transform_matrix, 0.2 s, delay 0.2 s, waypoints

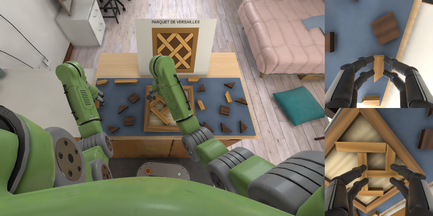R 467 46 71, 0 0 -100, 59 81 1, 53, tips 18 -35 146, 18 34 147, -18 34 147, -18 -34 147. L 429 393 42, 0 0 -100, -27 96 0, 19, tips 18 18 147, 18 -18 147, -18 -17 146, -18 18 146. Base. Head 5 64. Camera 95 9 752, 43 4 -90, 9 -100 0
right matrix: -0.808 0.589 0.004 0.467 0.589 0.808 0.005 0.046 0.000 0.006 -1.000 0.071; gripper: 0.053; thumb: 0.018 -0.035 0.146; index: 0.018 0.034 0.147; middle: -0.018 0.034 0.147; ring: -0.018 -0.034 0.147
left matrix: -0.963 -0.269 0.002 0.429 -0.269 0.963 -0.003 0.393 -0.001 -0.003 -1.000 0.042; gripper: 0.019; thumb: 0.018 0.018 0.147; index: 0.018 -0.018 0.147; middle: -0.018 -0.017 0.146; ring: -0.018 0.018 0.146
base: 0.000 0.000 0.000
head: 0.095 1.122

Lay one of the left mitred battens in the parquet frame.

right matrix: -0.871 0.491 0.000 0.465 0.491 0.871 -0.002 -0.050 -0.001 -0.002 -1.000 0.071; gripper: 0.059; thumb: 0.018 -0.037 0.146; index: 0.018 0.038 0.147; middle: -0.018 0.037 0.146; ring: -0.018 -0.038 0.147
left matrix: -0.993 -0.121 0.001 0.444 -0.121 0.993 -0.004 0.336 -0.001 -0.004 -1.000 0.072; gripper: 0.005; thumb: 0.018 0.007 0.143; index: 0.018 -0.003 0.141; middle: -0.018 -0.003 0.141; ring: -0.018 0.006 0.141
base: 0.001 0.000 -0.001
head: 0.092 1.119
